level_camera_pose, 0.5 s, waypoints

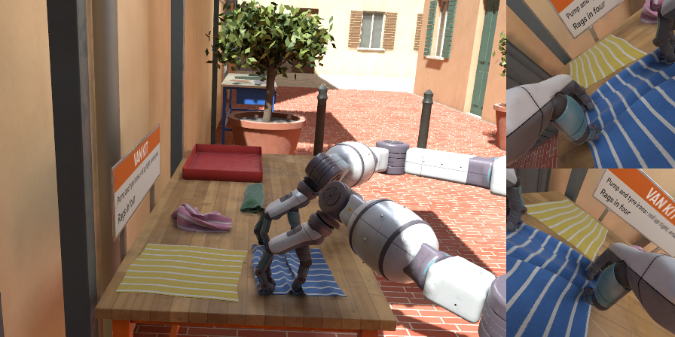R 101 590 1371, 0 100 0, -100 0 0, 26, tips 23 40 150, 30 82 153, 6 91 153. L 103 589 1135, -1 100 -1, 100 1 -1, 39, tips 22 -30 152, 30 -88 154, 6 -91 154. Base. Camera 1459, 1 26 97, 100 -4 0
R525647593500600500400500500026t500500500i500500500m500500500 L526647534499600499600501499039t500500500i500500500m500500500 B500500500

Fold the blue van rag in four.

R525647593500600500400500500028t499495502i500499501m500496500 L526647534499600499600501499036t499500501i500502501m500504500
